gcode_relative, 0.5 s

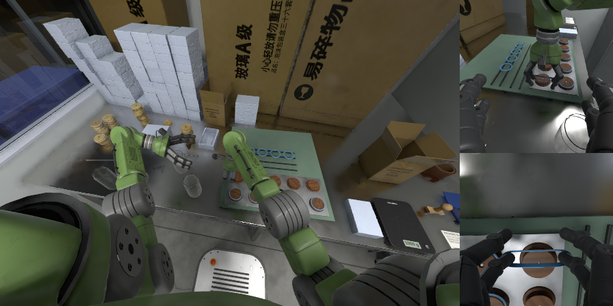R 509 65 819, 1 9 -100, 100 0 1, 60, tips 19 -38 147, 18 38 147, -18 38 147, -18 -39 147. L 505 240 978, 15 -90 -40, -99 -17 0, 126, tips 19 73 146, 18 -73 147, -18 -73 147, -18 73 147. Base. Camera 108 12 1510, 61 8 -79, 13 -99 0

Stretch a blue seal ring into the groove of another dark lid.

T1 G91 G1 X3.0 Y1.5 Z-18.7 A0.0 B0.0 C0.0 S60.5
T1 M100 (middle) 0.0 -0.3 0.9
T1 M100 (ring) 0.0 1.4 0.0
T2 G91 G1 X0.2 Y-0.4 Z0.0
